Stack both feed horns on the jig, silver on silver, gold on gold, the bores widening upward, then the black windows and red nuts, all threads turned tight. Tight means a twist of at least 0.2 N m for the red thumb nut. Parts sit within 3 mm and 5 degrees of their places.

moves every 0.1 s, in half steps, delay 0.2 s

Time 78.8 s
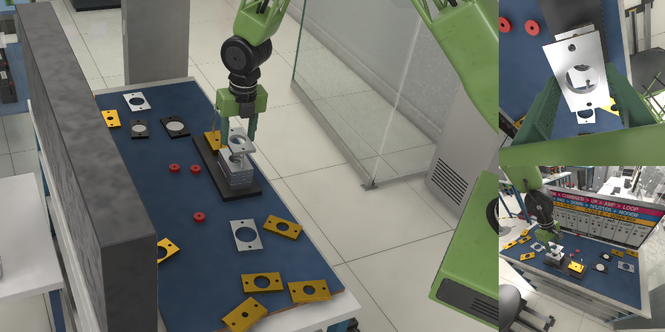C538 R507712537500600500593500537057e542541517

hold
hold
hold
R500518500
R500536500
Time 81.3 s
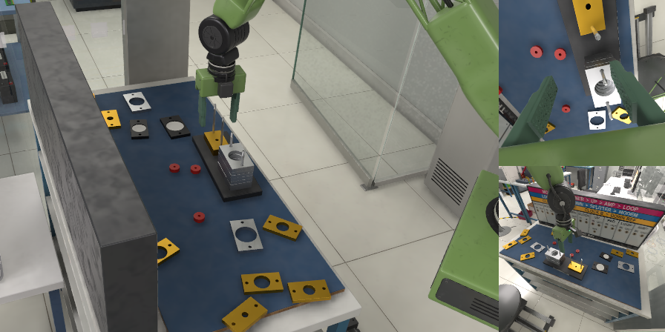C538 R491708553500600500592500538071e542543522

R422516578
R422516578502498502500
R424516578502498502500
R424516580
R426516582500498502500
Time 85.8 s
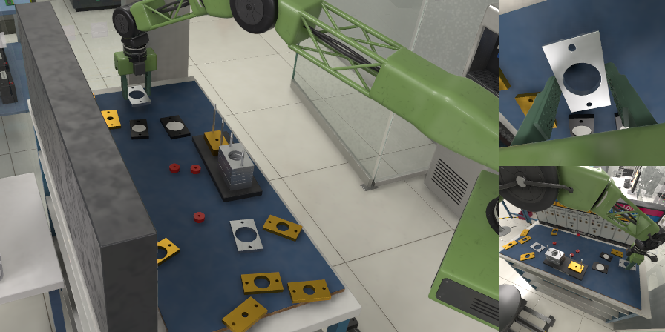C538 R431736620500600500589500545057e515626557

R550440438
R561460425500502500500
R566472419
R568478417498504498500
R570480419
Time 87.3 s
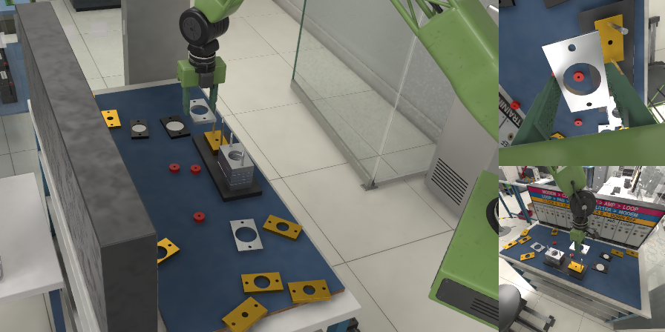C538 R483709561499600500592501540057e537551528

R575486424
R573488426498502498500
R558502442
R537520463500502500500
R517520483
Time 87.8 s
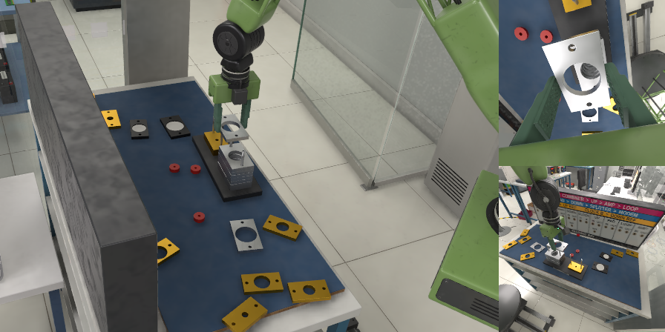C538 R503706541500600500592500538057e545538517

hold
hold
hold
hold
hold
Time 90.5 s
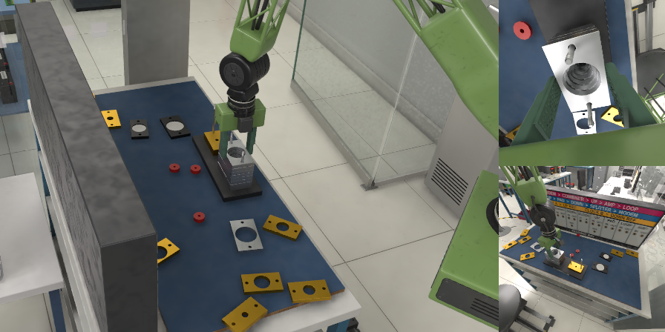C538 R507722538500600500593500538057e536548521

hold
hold
hold
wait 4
R500496500
R500474500
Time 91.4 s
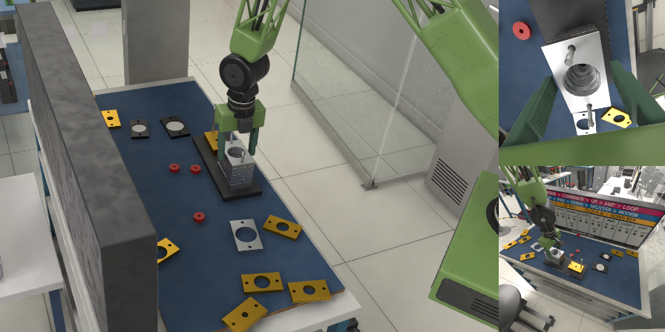C538 R507722538500600500593500538070e536548521

R502450494
R506436473
R508440449500500500494
R512474425
R515512411
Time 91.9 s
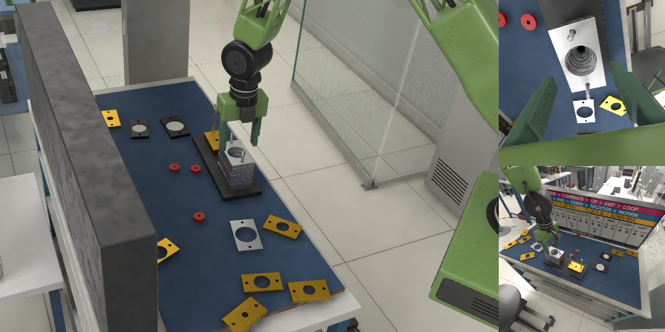C538 R508712534500600500593500538070e541541517

R515532407500504500500
R517534404500508500500
R517534404500510500500
R515540409500512500500
R514552421500514500500
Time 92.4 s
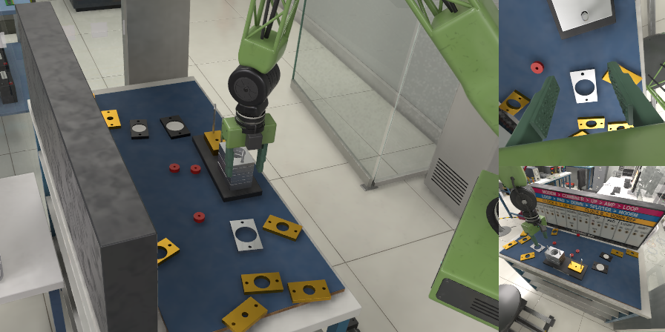C538 R512716509500600500594500534064e536539502

R511560437500512500500
R507558459500508500500
R503548482500504500500
R502528494
hold
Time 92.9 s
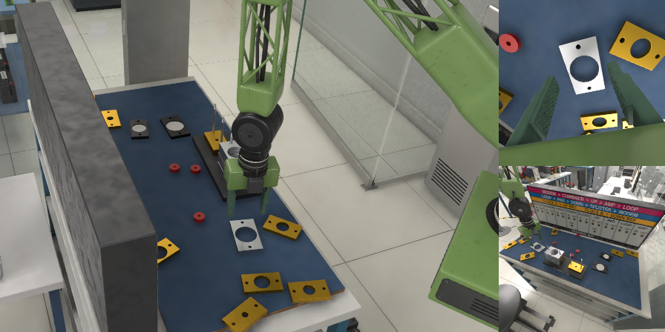C538 R515730492500600500597500524064e522550490

hold
hold
R500524502
R500544502
R498548502
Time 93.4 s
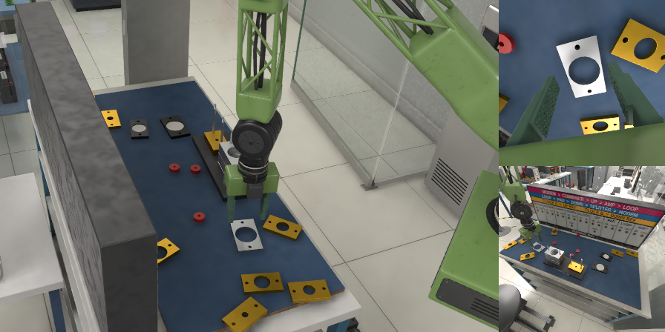C538 R515732492500600500597500524064e519553490

R500538500500502500500
R502528500
R500522500500500500500
R500510500
hold
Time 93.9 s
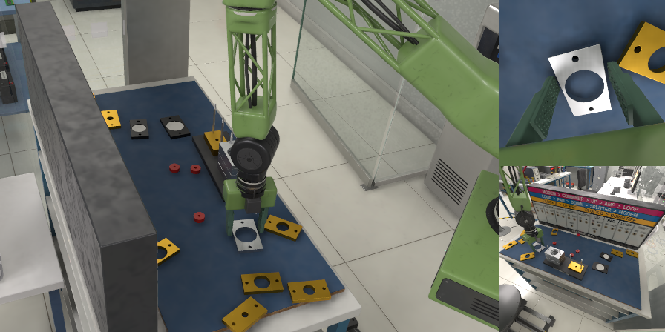C538 R515743492500600500597500523064e512564493

R500500500500500500460
R500500500500500500460
R500500500500500500460
R500500500500500500460
R500500500500500500490
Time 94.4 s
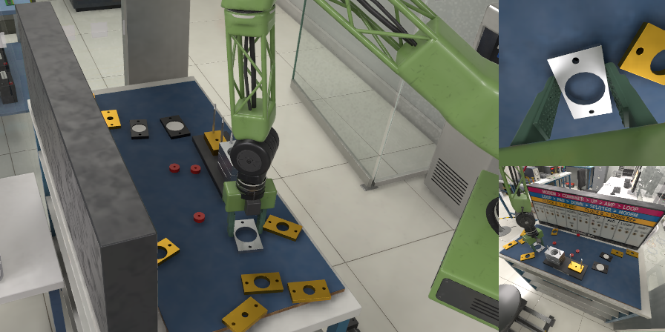C538 R515744492500600500597500524058e511565493

R500500500500500500490
R500500500500500500490
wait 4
R500476500
R500450500
R500422500
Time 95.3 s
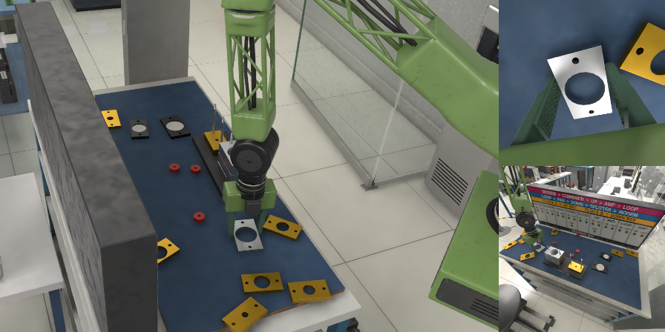C538 R515744492500600500597500524057e511565493

R498410504
R497406516
R495412535
R488432559
R486452579
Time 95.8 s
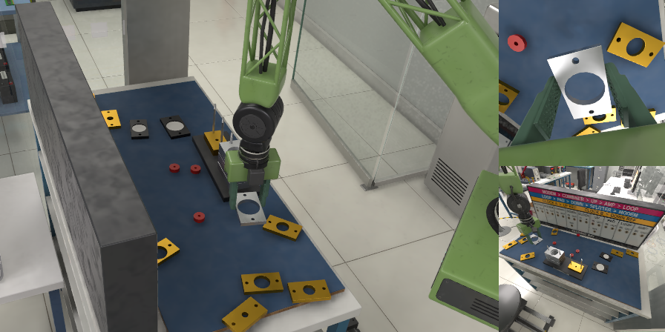C538 R514724493500600500597500524057e526546490

R483468592500498500500
R481474594500496500500
R481478596500492500500
R481480596502490500500
R483480594502488500500
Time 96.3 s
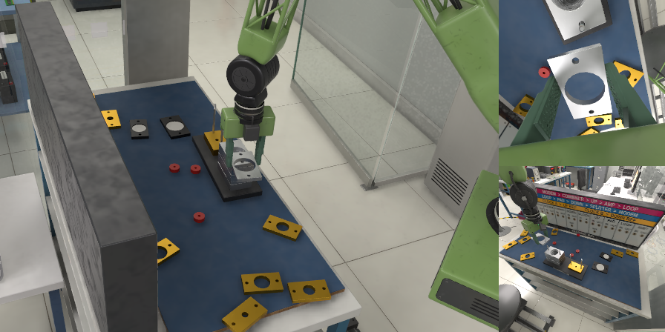C538 R510711514500600500597500525057e539536502

R482482588500486500500
R487500567500488500500
R491516543500492500500
R495516518
hold
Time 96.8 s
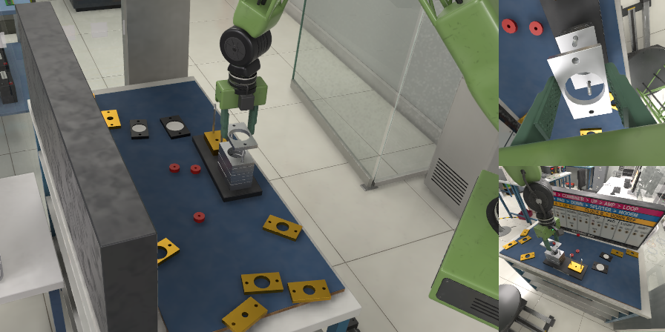C538 R506708539501600499593500536057e545537516

hold
hold
R500500500498500498500
R500498500494498498500
hold
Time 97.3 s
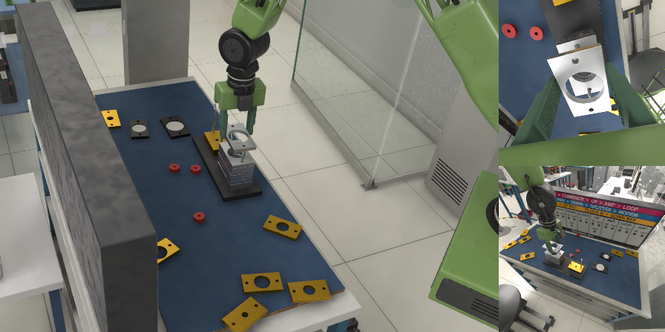C538 R506709540501600499593500537057e544539518

R500500500498500500500
hold
hold
R500504500498500498500
R500510500
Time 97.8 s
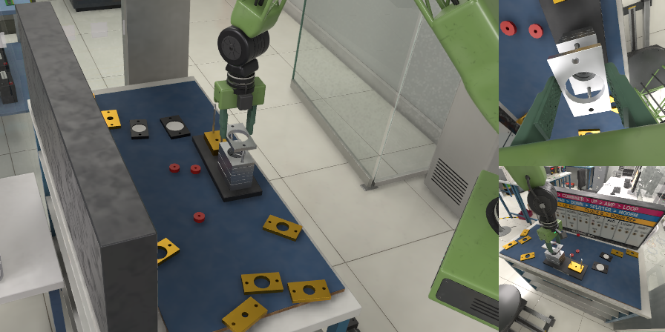C538 R506709540501600497593500538057e544539519

R500516500
R500518500
R500522500
R500524500
R500516500
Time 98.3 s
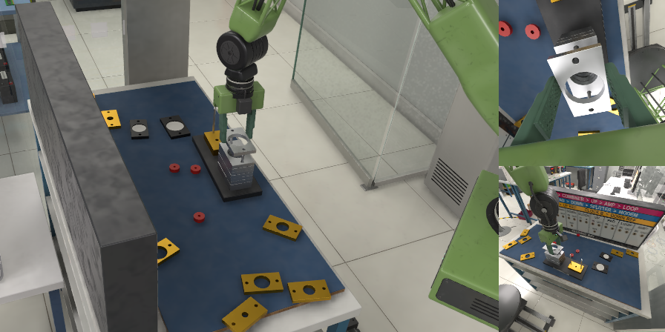C538 R506713540502600496593500538057e542542520

hold
hold
R500498500
R500500500
R500512500
R500522500
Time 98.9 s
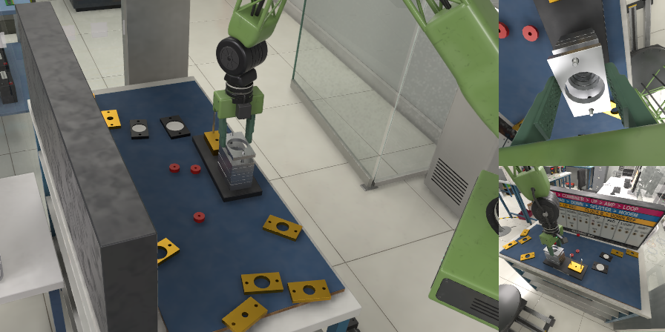C538 R506716540502600496593500538057e540544522

R500522502
R500512500
R500504500
hold
hold
R500504500500500500513
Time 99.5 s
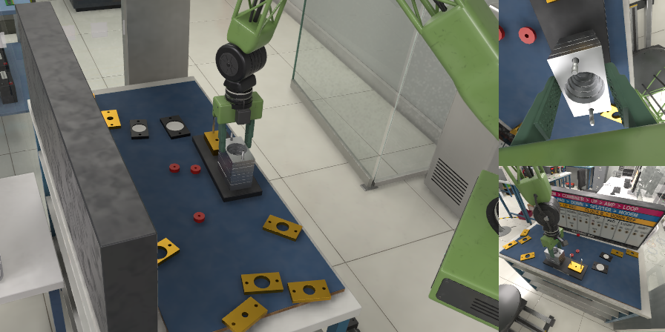C538 R506720540502600496593500538057e538547523

hold
hold
hold
R500488500
R500468500
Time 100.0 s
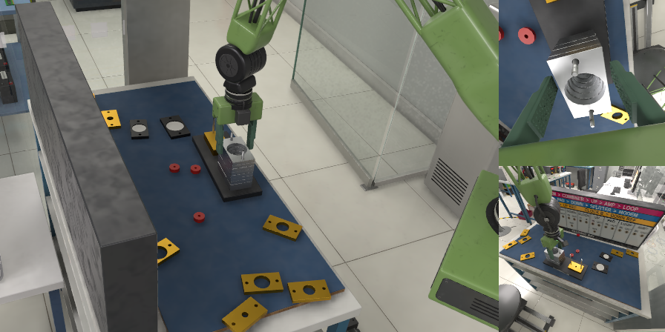C538 R506720541502600496593500538070e538548523

R500448500
R500436500
R500450500
R500476500
hold
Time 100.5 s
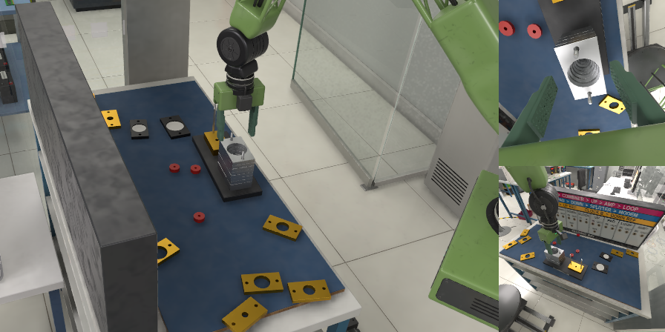C538 R506708541502600496593500538070e544540520

hold
hold
B497502501
B488508505
B476517511
B465526516
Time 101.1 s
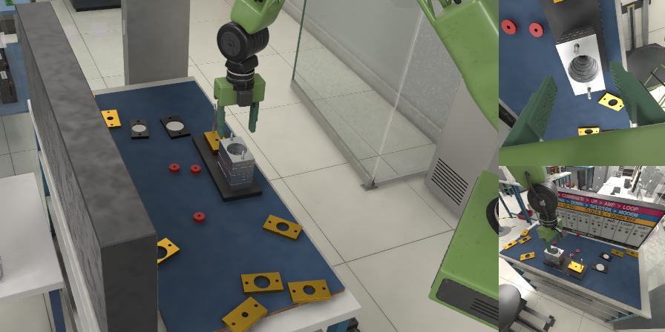C538 R506707540502600496593500538070e545538518

B457531519
B454534520
B457534520
B462531518
B470525514
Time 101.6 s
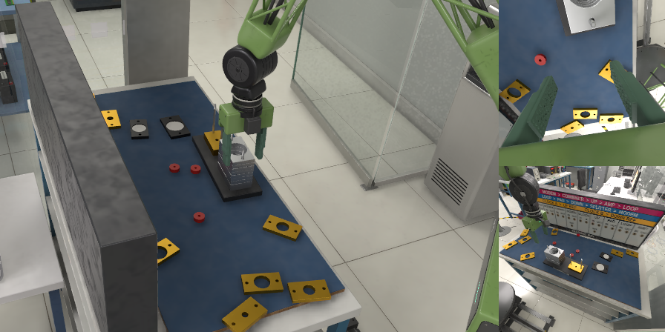C538 R510707514502600496590500543070e551538490

B481516509
B492506504
hold
hold
hold
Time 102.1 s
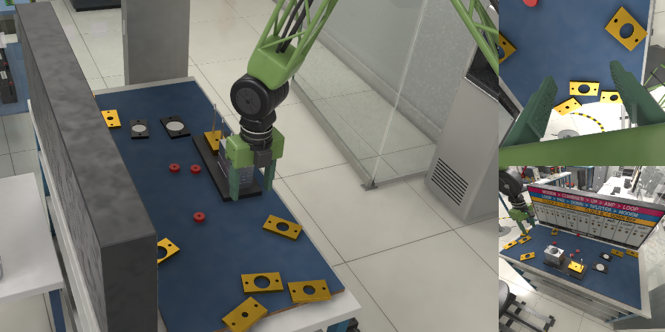C538 R515707485502600496588500548070e557538467

hold
hold
hold
R500506478500514500500
R503512454500530498492
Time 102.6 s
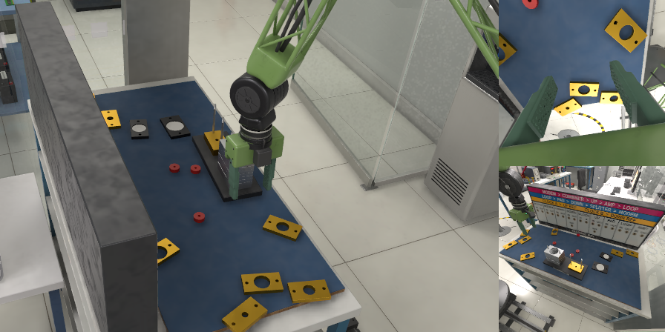C538 R515707486502600496588500547070e556538468

R501518430502544498500
R504524413502556498500
R503526408502560498500
R503526406502558498500
R503526406502558500500
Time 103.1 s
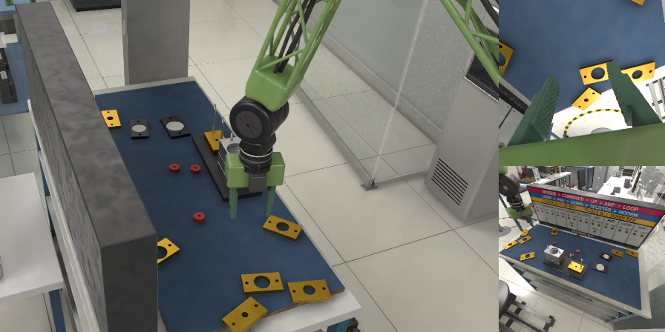C538 R515711472502600496598498517062e552539460

R503528406502558500500
R501528410504556500500
R502528414504554502500
R502540424502550502500
R503554436502544500500
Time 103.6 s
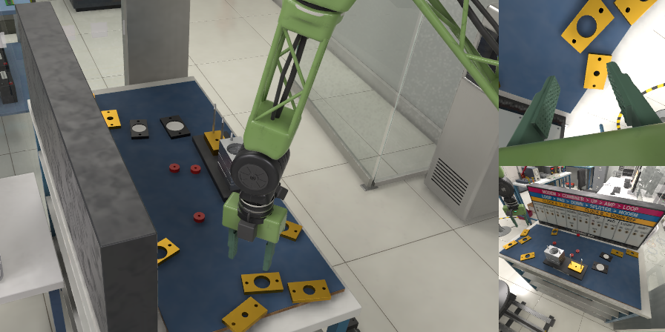C538 R516719444501600499591498459062e543543442

R499556460502532500500
R501546480500520502500
R502528496500510502500
hold
hold
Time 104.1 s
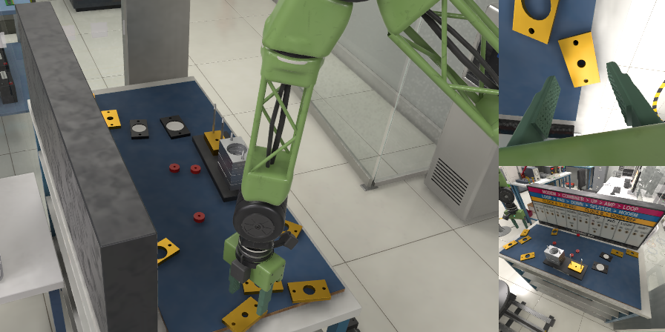C538 R516732432500600500574500433062e533553430

hold
hold
hold
hold
R498500500
hold
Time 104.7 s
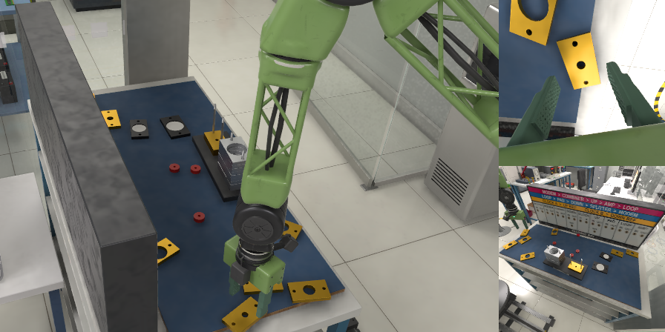C538 R516732432500600500574500433062e532554430

hold
R500522502
R500544502
R498548500
R498538500
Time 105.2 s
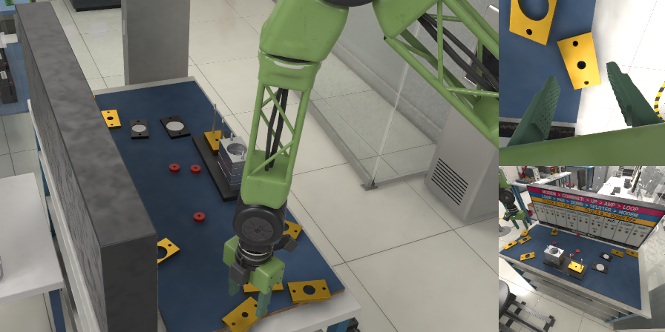C538 R516733432500600500574500433062e530556430

R500528500
R500522500
R500510500
hold
hold
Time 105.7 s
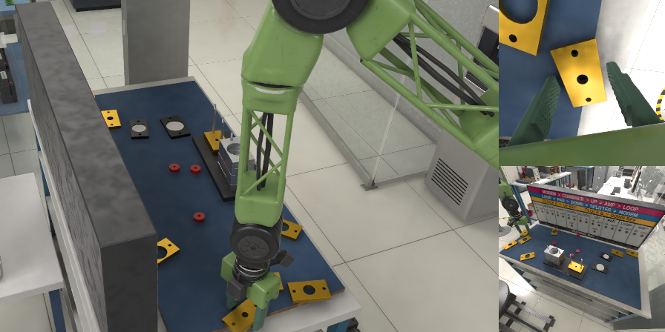C538 R516744432500600500574500433062e524565431

R502500500500500500460
R502500500500500500460
R500500500500500500460
R500500500500500500460
R500500500500500500490
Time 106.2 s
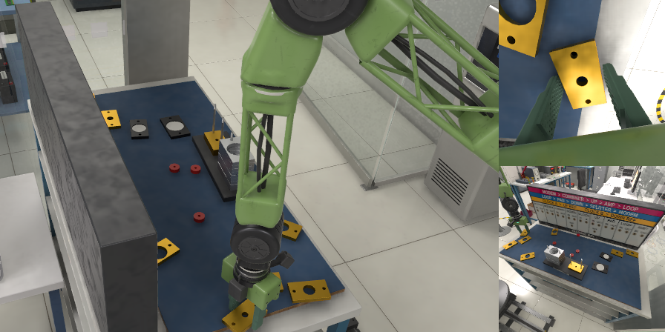C538 R516744432500600500574500433053e524565431

R500500500500500500490
R500500500500500500490
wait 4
R500472500
R498440502
R497414514500498500500
R490408531500494498500
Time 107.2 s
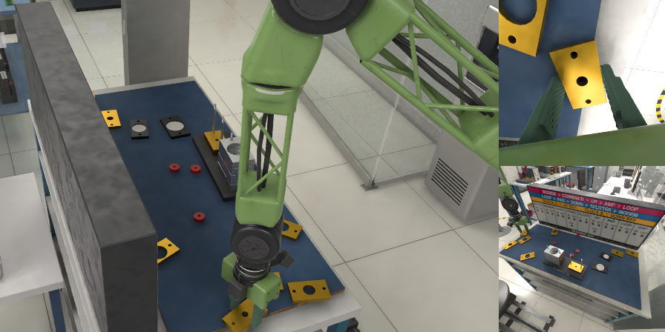C538 R516742432500600500574500433048e525563431

R482424559500486498500
R474448586500480500500
R470472603500480500500
R468484605500478500500
R468488605500476502500
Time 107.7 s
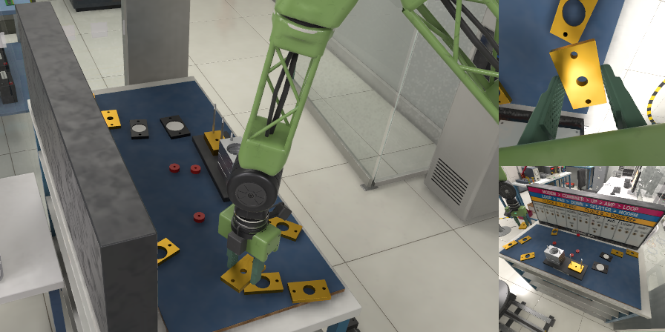C538 R512722444500600500580500440048e540546439

R466488607502478502500
R468486607502478500500
R470486607500476500500
R470488607500478500500
R472488606500478500500
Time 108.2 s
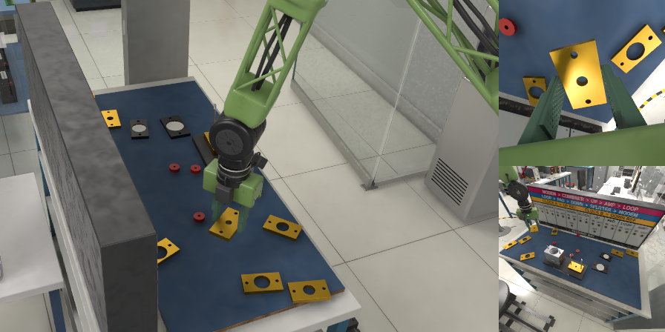C538 R503718473500600500591500459048e544547459

R474486606502476500500
R478486608502476502500
R482486608500476502500
R484486609500476500500
R488484609500476500500
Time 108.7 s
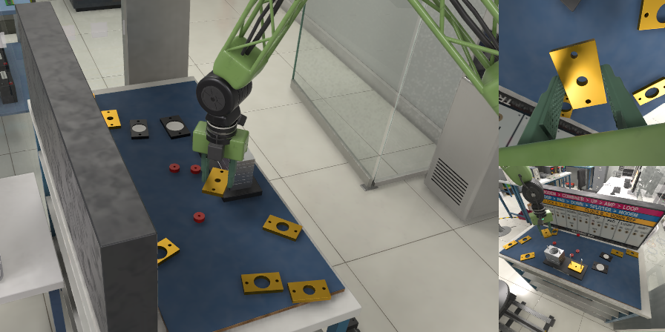C538 R496714503500600500598500480048e548551477

R492484609502476500500
R496484611502474500500
R498484610500474502500
R500486610500476502500
R500484610502476500500
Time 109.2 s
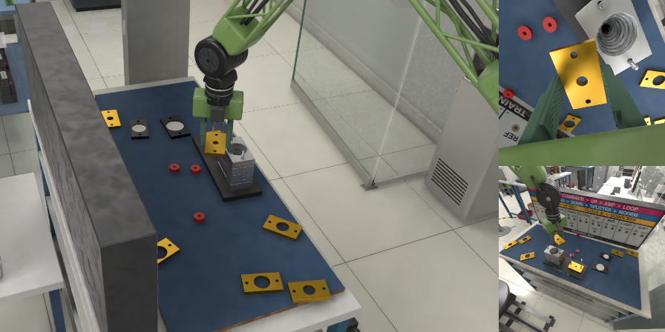C538 R494710533501600500600499504048e553556493

R498484608502474500500
R500488604500474500500
R500506580500476500500
R498520552500478500500
R500516524502486500500
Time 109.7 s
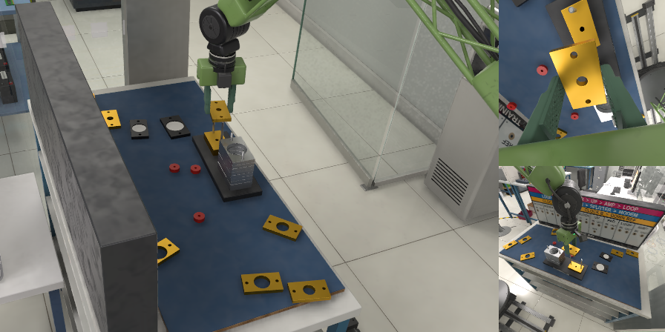C538 R494706563500600500596500528048e558564509

hold
hold
hold
R498504502498500500500
R500504502
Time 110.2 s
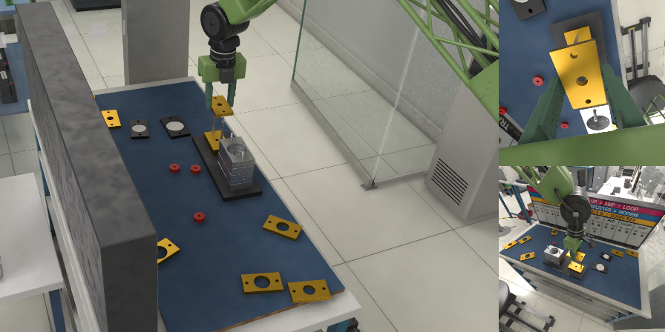C538 R494709570500600500593500538048e558568513

R500508502
R500508500
R500512500
R500518500
R500524500
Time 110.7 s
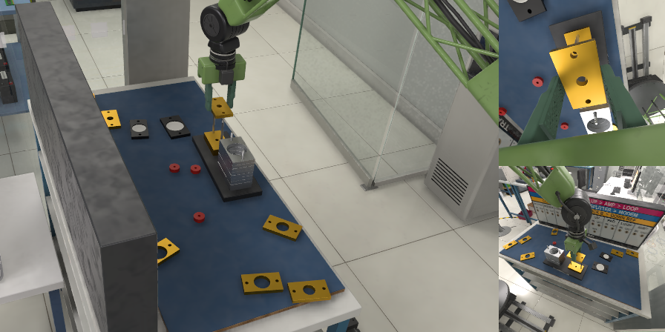C538 R493711570500600499593500538048e558569514

R500526500
R500516500
hold
hold
R500498500
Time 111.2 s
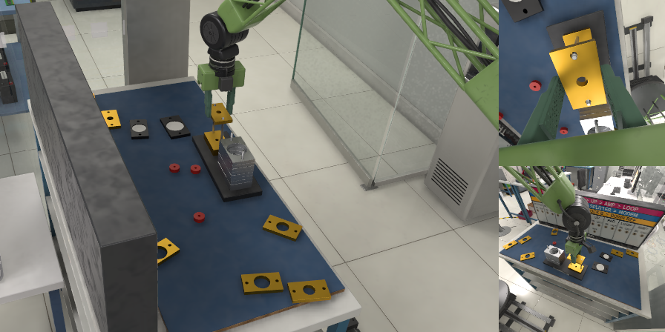C538 R494715570500600499593500538048e556572515

R500492498
R500488498498500500500
hold
R500506502
R500518500
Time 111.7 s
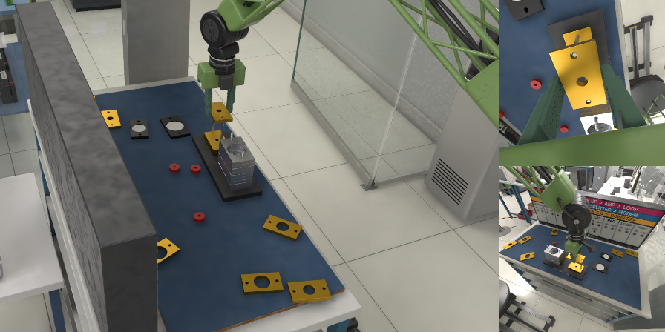C538 R494714570500600499593500538048e557571515

R500514500
hold
hold
hold
R500522500
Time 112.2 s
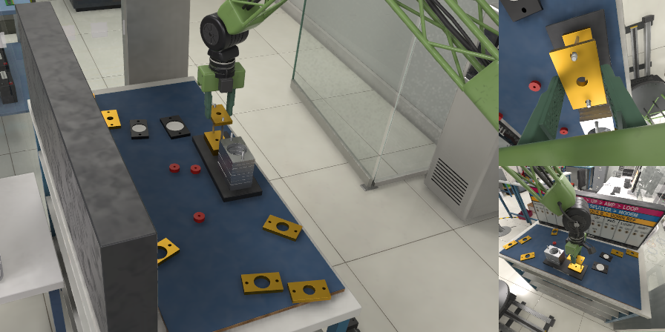C538 R494716570500600499593500538048e556573515

R502546500
R500564500
R500564500
R500556500
R500546500
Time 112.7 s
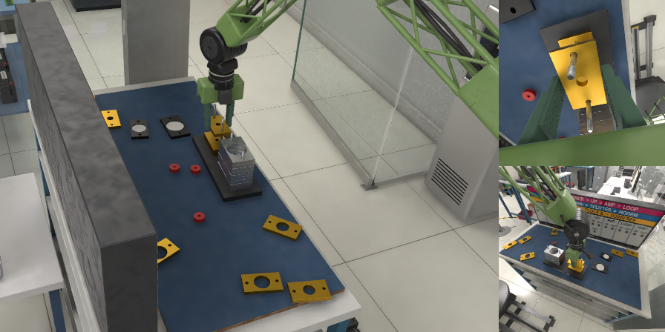C538 R494726570500600498593500538048e554578517

R500528500
R502514500
hold
R500502500
hold
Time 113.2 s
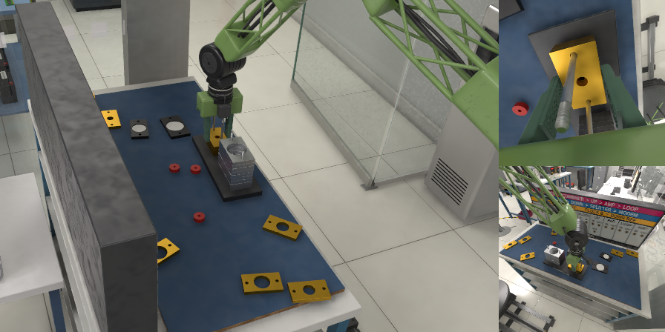C538 R494735570500600499593500538048e551585520

hold
R500504500500500500512
hold
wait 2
R500484500
R500460500
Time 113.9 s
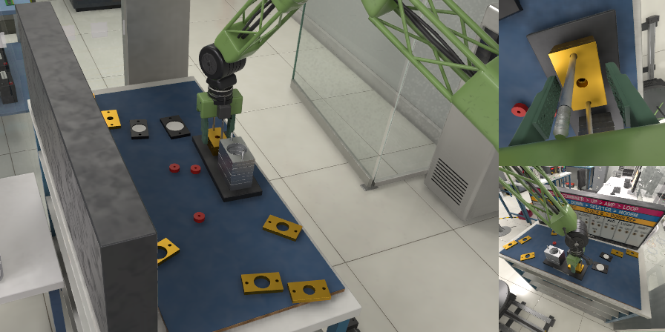C538 R494736570500600499593500538060e551586520

R500430500
R500408500
R500402500
R500408500
R500434500
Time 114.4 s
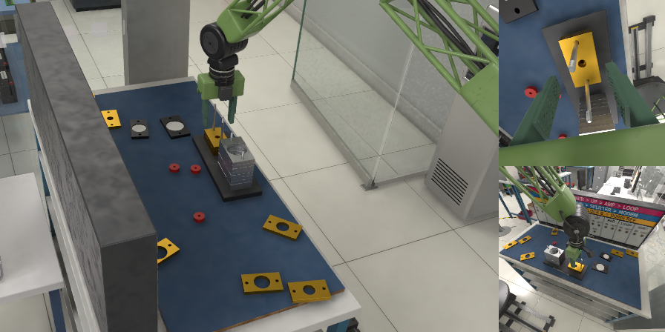C538 R494719570500600499593500538060e555576517

R500468500
hold
hold
hold
B502498500
